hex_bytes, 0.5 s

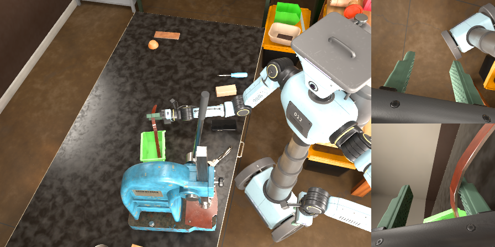R -305 1415 947, -100 1 -5, -1 92 39, 61. L 337 1250 344, -10 99 4, 28 -1 96, 51. Camera 1537, -6 84 53, 100 8 0

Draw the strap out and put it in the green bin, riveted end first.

7EF81B71B80080080060A80080080080080080089D
